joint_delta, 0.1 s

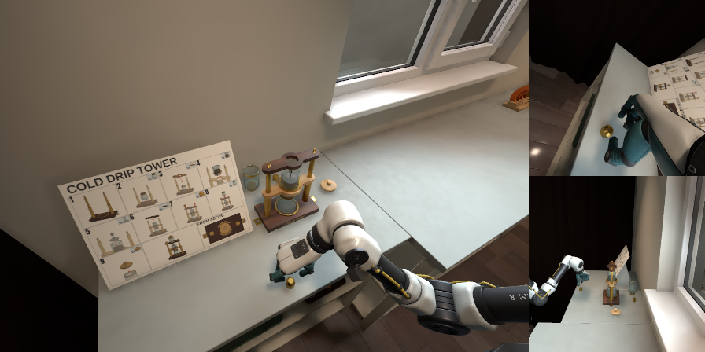R joints 28 7 111 24 -98 -20, 530 -208 44, 0 0 -100, 87 50 0, 23, tips 17 20 107, 17 74 108, 6 43 74, -10 40 66, -21 39 60. Torso joints 261. Base. Camera 535 63 662, 19 -70 -69, -96 -27 1

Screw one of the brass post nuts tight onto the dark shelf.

R481498481496535486498t500502500i500498500m500500500r500500500l500500500
